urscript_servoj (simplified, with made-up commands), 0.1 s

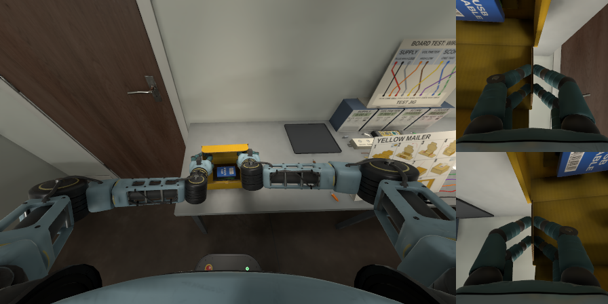R joints 63 33 -99 111 7 -80 9, 524 -82 920, 79 -5 -61, 8 100 1, 0, tips 19 -6 130, 19 7 130, -19 8 130, -19 -5 130. L joints 53 38 -94 114 -10 -80 10, 512 108 916, 86 5 -50, -8 100 -3, 0, tips 18 6 130, 19 -6 130, -19 -6 131, -19 6 131. Torso joints 760. Base. Head 0 52. Camera 129 1 1453, 61 0 -79, 0 -100 0
right: servoj([1.1053, 0.5676, -1.7194, 1.9327, 0.1200, -1.4011, 0.1590])
right: rq_move(255)
right: set_thumb([0.019, -0.006, 0.130])
right: set_index([0.019, 0.007, 0.130])
right: set_middle([-0.019, 0.008, 0.130])
right: set_ring([-0.019, -0.005, 0.130])
left: servoj([0.9180, 0.6681, -1.6480, 1.9982, -0.1743, -1.3936, 0.1709])
left: rq_move(255)
left: set_thumb([0.018, 0.006, 0.130])
left: set_index([0.019, -0.006, 0.130])
left: set_middle([-0.019, -0.006, 0.131])
left: set_ring([-0.019, 0.006, 0.131])
set_torso([0.760])
set_base([0.000, 0.000, 0.0000])
set_head([0.0014, 0.9063])

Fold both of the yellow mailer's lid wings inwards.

right: servoj([1.0237, 0.5397, -1.8259, 1.9181, -0.1940, -1.4734, 0.3184])
right: set_thumb([0.019, 0.012, 0.120])
right: set_index([0.019, -0.021, 0.112])
right: set_middle([-0.019, -0.021, 0.112])
right: set_ring([-0.019, 0.024, 0.111])
left: servoj([0.8175, 0.6245, -1.7513, 1.9036, -0.5309, -1.4411, 0.3390])
left: set_thumb([0.018, -0.012, 0.120])
left: set_index([0.019, 0.021, 0.112])
left: set_middle([-0.019, 0.024, 0.111])
left: set_ring([-0.019, -0.024, 0.110])
set_base([0.000, 0.000, -0.0001])
set_head([0.0027, 0.9063])
